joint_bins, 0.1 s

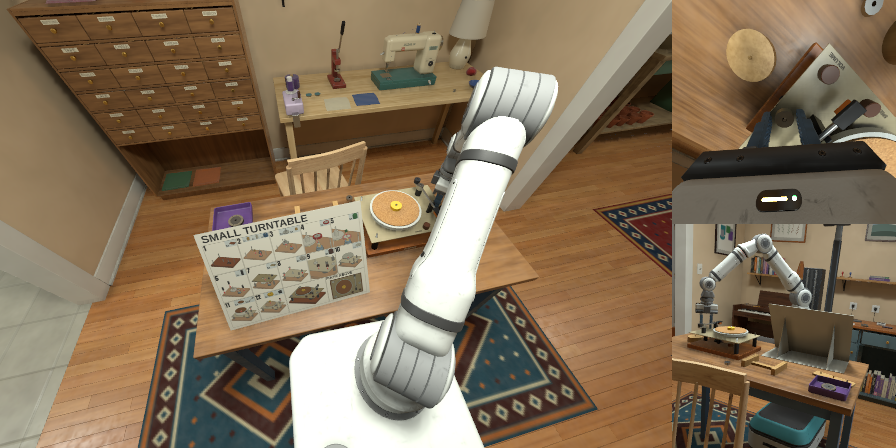R joints 35 41 95 0 44 98, 535 -331 904, 0 0 -100, -73 68 -1, 35. Torso joints 518. Base. Head -11 51. Camera -2 136 1546, 61 -11 -78, -18 -98 0

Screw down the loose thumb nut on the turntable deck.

128 128 128 129 127 81 81 128 128 128 128 128 128
